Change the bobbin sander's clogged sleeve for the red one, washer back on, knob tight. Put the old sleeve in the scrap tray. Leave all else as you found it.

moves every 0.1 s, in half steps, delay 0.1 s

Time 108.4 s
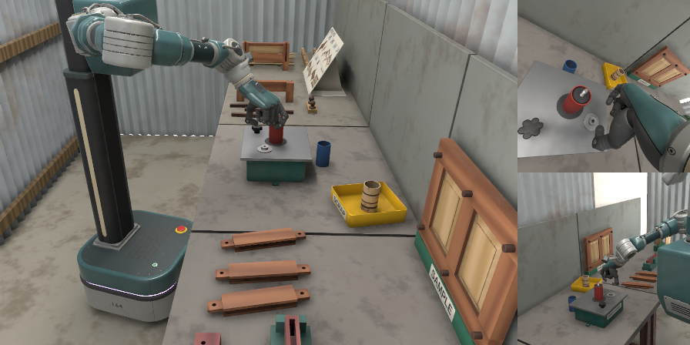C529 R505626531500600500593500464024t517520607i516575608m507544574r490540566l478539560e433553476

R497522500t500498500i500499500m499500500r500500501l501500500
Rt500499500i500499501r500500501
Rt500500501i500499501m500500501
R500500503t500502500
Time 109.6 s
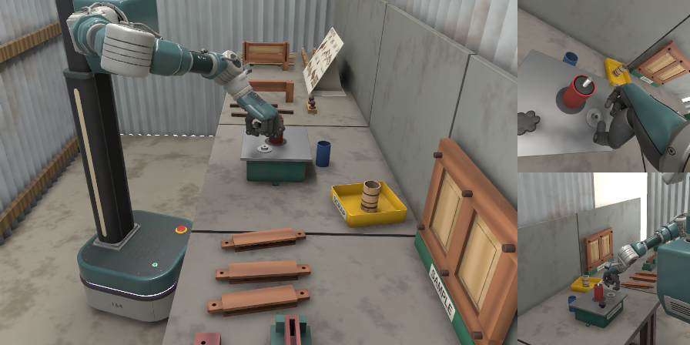C529 R504631531500600500593500464017t517524606i517569608m506543574r490540566l479539560e433556476

R500534503
R498530501
R498524501
R498516501
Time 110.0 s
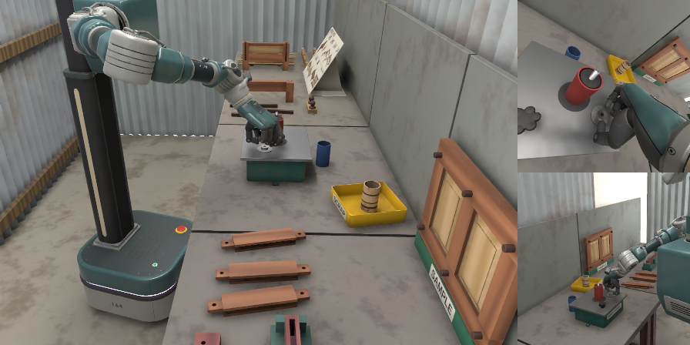C529 R504637531500600500593500464017t517524606i517569608m506543574r490540566l479539560e434560476

hold
hold
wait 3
Rt501505500i501495500
hold
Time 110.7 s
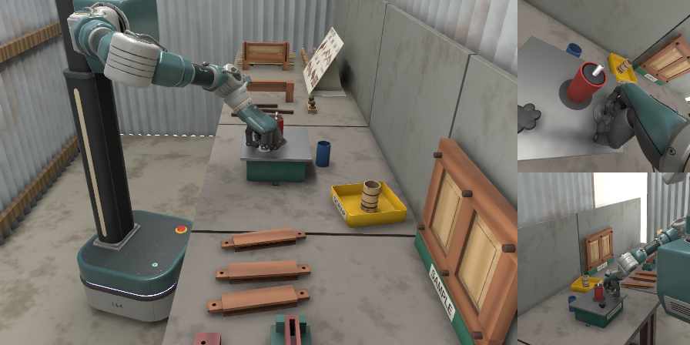C529 R504639531500600500593500464017t517524606i517569608m506543574r490540566l479539560e434560477

Ri501495500
Rt500502500i500495500
Ri500495500
Rt500502500i500495500
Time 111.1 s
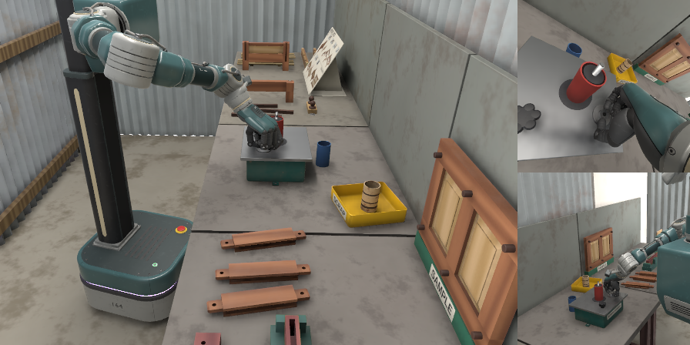C529 R504639531500600500593500464008t518529606i518562608m506543574r490540566l479539560e434560476

Rt500499499i500499499
Rt500503498i500497498m500500498r500500498l500500498
Rt501506497i501495496m500500497r500500497l501500497
Rt501507498i501494497m500500497r500500497
